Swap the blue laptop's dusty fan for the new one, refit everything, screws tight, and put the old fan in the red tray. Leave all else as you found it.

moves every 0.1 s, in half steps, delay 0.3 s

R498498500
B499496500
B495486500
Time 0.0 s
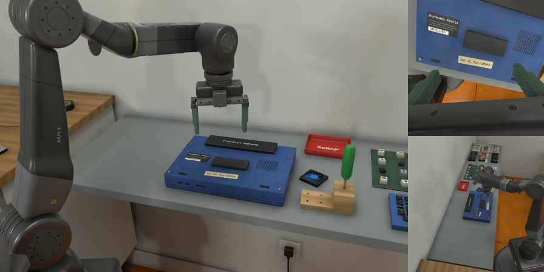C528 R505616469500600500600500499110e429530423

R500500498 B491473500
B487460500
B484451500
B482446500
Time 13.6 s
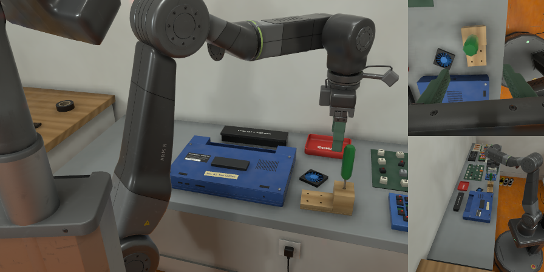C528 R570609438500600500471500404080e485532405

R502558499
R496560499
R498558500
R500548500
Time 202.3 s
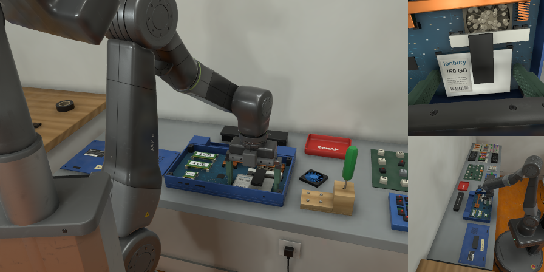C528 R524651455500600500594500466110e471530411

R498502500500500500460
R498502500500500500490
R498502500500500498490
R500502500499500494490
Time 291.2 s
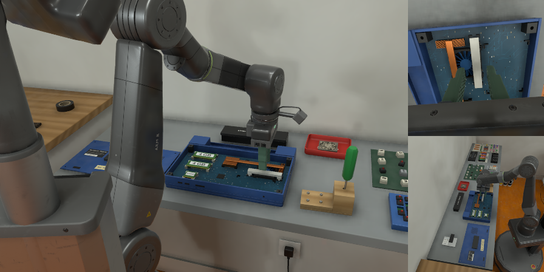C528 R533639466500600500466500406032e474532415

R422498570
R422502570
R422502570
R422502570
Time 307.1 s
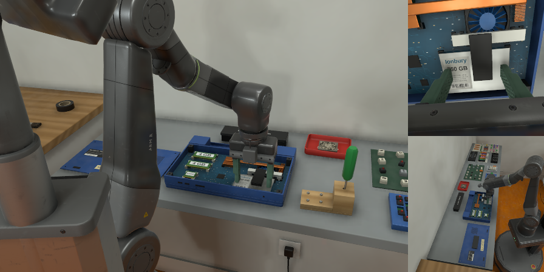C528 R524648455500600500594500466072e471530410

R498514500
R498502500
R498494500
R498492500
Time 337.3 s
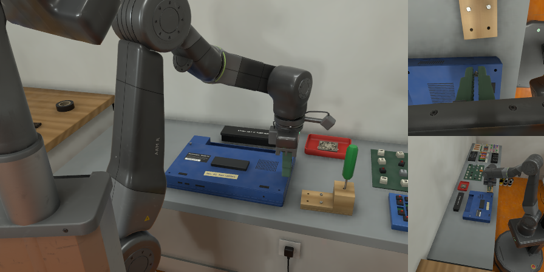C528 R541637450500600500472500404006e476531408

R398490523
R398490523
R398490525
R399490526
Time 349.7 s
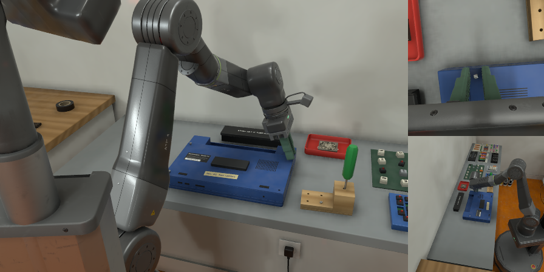C528 R554643478531595489466500406017e481539429

R508462457500496500500
R515474427500496500500
R519492410500494500500
R522504405500494500500
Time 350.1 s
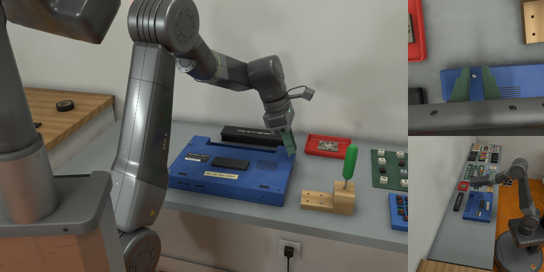C528 R554637476531595489468500405017e480537427

R523508403500494500500
R521510402500494500500
R520512404500494500500
R516526422500494498500
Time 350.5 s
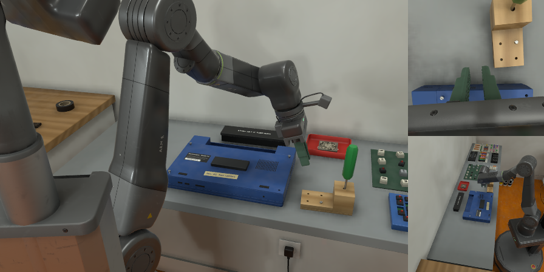C528 R559636456531595491472500404017e479533416

R510552449
R504560474498500500500
R502548492
R498526500
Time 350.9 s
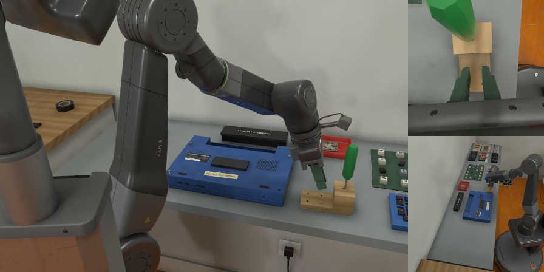C528 R564641438532595493476501403017e479531408

R496510499
hold
hold
R498502500500500500490
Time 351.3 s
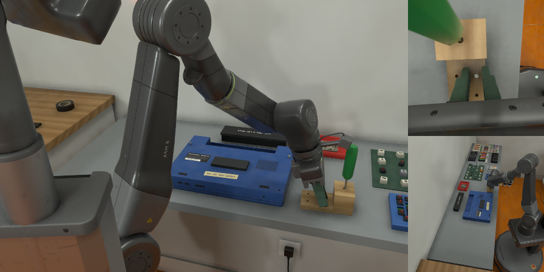C528 R565650436532595492476500403017e485533411

hold
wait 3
R498502500500500500497
hold
hold
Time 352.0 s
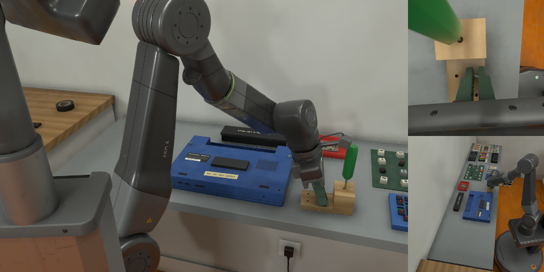C528 R565650436532594492476500403007e484533411

R498496500500500500507
R498486500
R498466501
R496448501
R478442505
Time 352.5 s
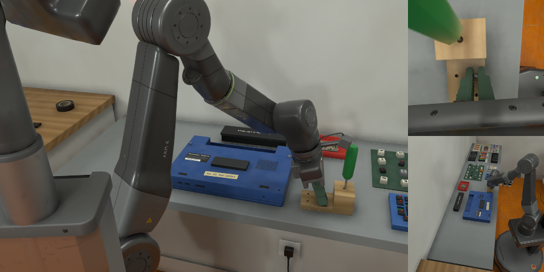C528 R565650436532594492476500403006e484533411

R450446511
R426456518
R417466520
R422484519500500502500
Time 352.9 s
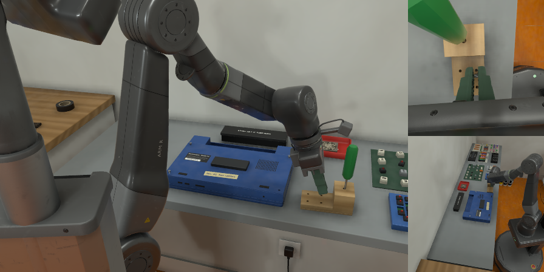C528 R563641436532594493476500403006e478531407

R433508515
R455524510
R478528505
R494522501
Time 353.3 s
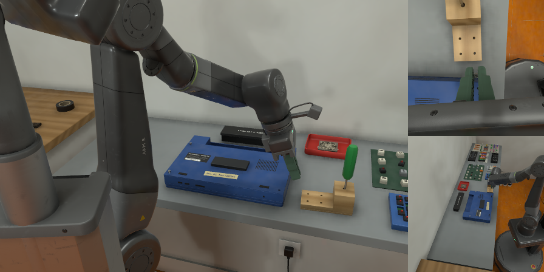C528 R548633440532594492476500403006e465527400

hold
R500502500
hold
hold
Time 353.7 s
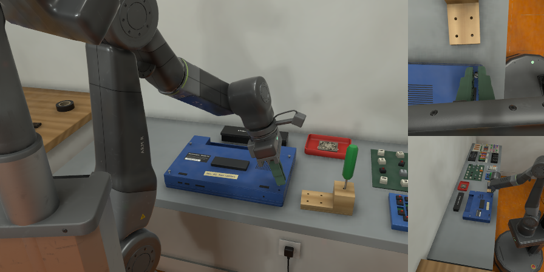C528 R540639441532595492476500403006e465527401

hold
hold
hold
R498500501
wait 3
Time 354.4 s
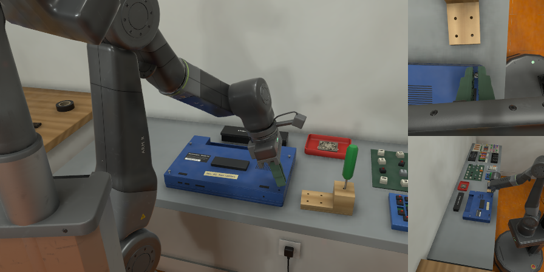C528 R540639441532595492476500403006e465527401

R500506500
R498512500
R498514500
R498510500
R498506500
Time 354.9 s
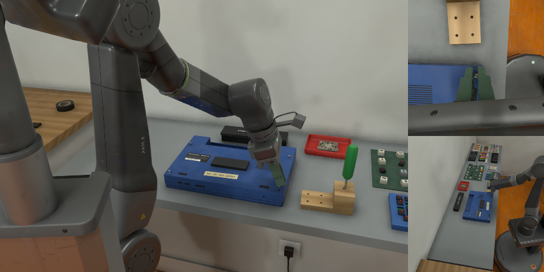C528 R540640442532595492476500403006e465527401

hold
hold
hold
R500502498
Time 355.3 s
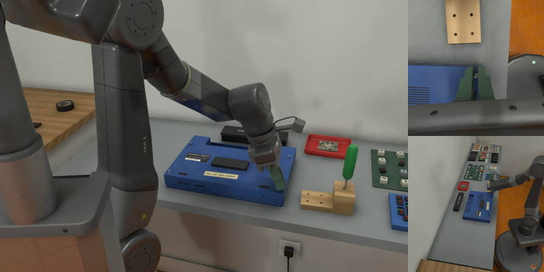C528 R540642442532595492476500403006e466528403

R500504498
R498504500
hold
hold
R498500500500500500540
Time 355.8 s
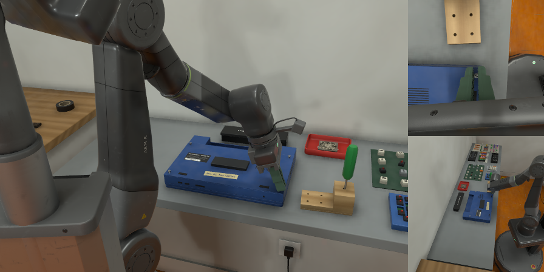C528 R540643442532595492476500403006e467528403

R498500500500500500540
R498500500500500500540
R498500500500500500540
R498500500500500500540
R498500500500500500527
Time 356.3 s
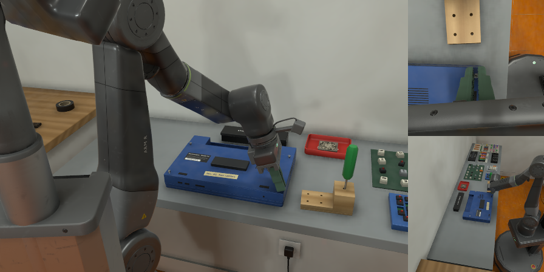C528 R540643442532595492476500403006e467528403

hold
hold
hold
hold
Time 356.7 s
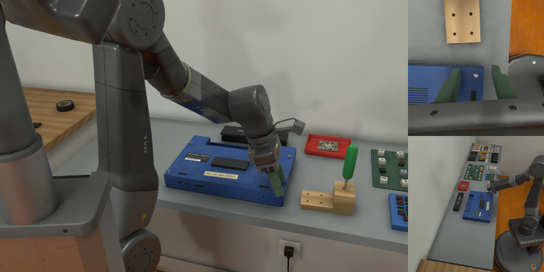C528 R540643442532595492476500403046e467528403

R500490500
R500474500
R504454499501500502500
R515434497501500504500
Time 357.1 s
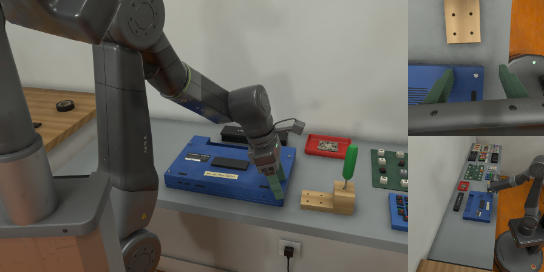C528 R540643442532595492476500403068e467528403

R534428496502502511500
R553432494504504517500
R568440491507504522500
R572444490507504524500
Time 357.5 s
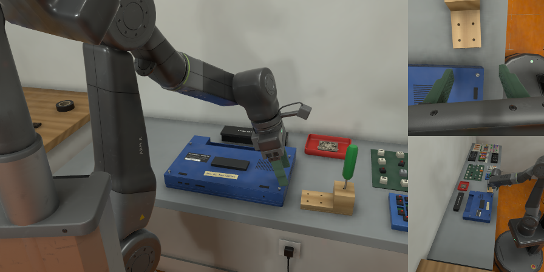C528 R543631441529595493476500403068e464527399

R570446492505504522500
R565450493506504520500
R553460492506504518500
R536472494504502511500
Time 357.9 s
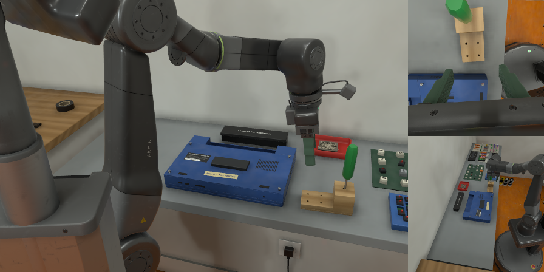C528 R556619440514599496474500404068e472528401

R519482498501502504500
R506492499
R500498500500500500500
hold
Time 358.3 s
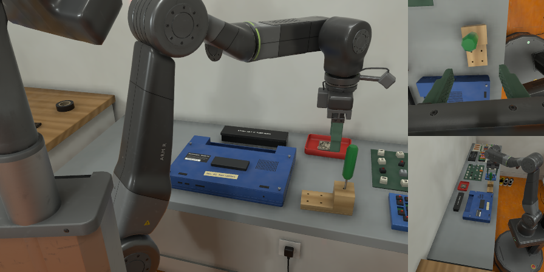C528 R569610439501600500471500404068e483532405

hold
R514498495501498502500
R529502488501496504500
R536516488501496506500
R531532489503496505500
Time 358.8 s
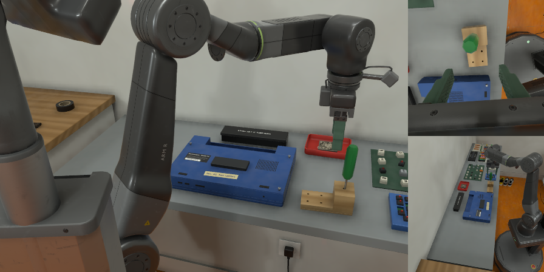C528 R569610439500600500471500404068e484532406

R518546494501498502500
R503556497
R498562500
R498560500
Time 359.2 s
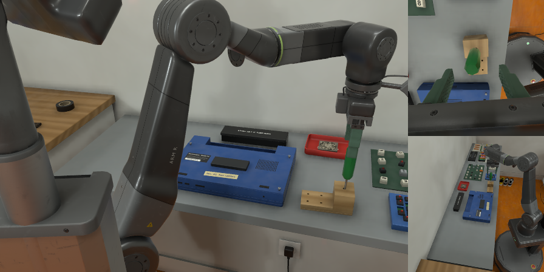C528 R577615436496600501474500403068e492535407

R498550500
R498536500
R498518500
hold
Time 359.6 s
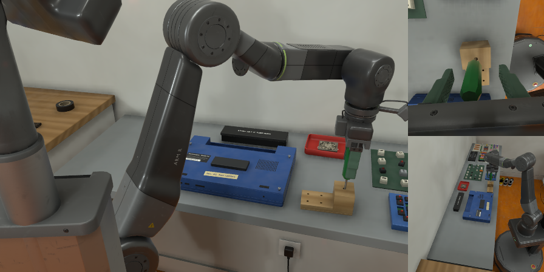C528 R577627436496600501474500403068e496537409

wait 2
R498498500500500500460
R498498500500500500460
R498498500500500500460
hold
